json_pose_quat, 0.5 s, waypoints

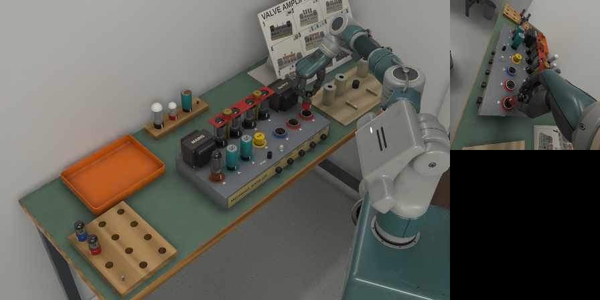R 320 -695 151, 1 0 -100, 75 66 1, 20, tips 15 28 124, 25 63 126, 6 62 125, -10 43 56, -22 42 51. Base. Camera 151 604 1175, 23 -67 -70, -95 -32 0
{"arm": {"position": [0.320, -0.695, 0.151], "rotation": [0.004, 0.413, 0.911, 0.004], "gripper": 0.020, "thumb": [0.015, 0.028, 0.124], "index": [0.025, 0.063, 0.126], "middle": [0.006, 0.062, 0.125], "ring": [-0.010, 0.043, 0.056], "little": [-0.022, 0.042, 0.051]}, "base": [0.000, 0.000, 0.000]}

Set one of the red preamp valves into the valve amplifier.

{"arm": {"position": [0.319, -0.695, 0.142], "rotation": [0.004, 0.414, 0.910, 0.002], "gripper": 0.005, "thumb": [0.018, 0.047, 0.118], "index": [0.022, 0.053, 0.122], "middle": [0.006, 0.055, 0.122], "little": [-0.021, 0.041, 0.051]}}
